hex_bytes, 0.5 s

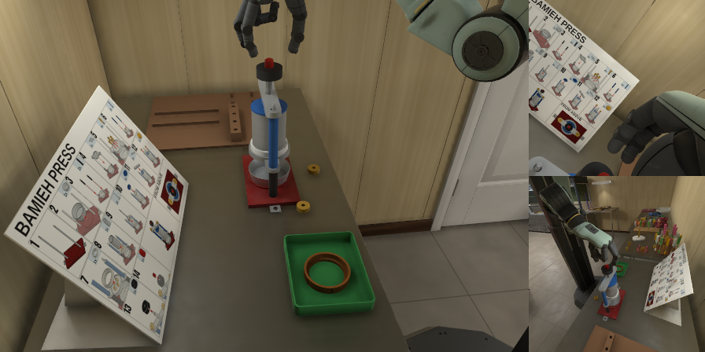R 14 293 808, 0 100 0, -99 0 -10, 61, tips 20 16 149, 31 96 150, 8 96 150, -13 50 76. Camera 1408, 0 61 79, 100 1 0

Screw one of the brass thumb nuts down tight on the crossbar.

8533718A07FB8015E17978008008008008008008008008008007F180E
